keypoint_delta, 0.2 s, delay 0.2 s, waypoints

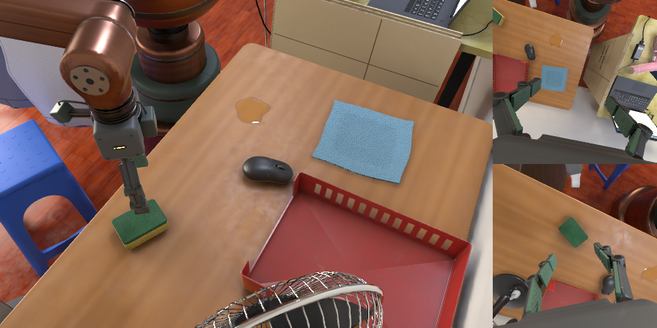R -186 614 428, 0 100 0, -17 0 99, 88. L 210 285 851, 0 100 0, 48 0 88, 138. Camera 775, 0 80 61, 100 0 0

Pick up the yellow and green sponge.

R474556498534499512465499487 L500500500500500500500500500
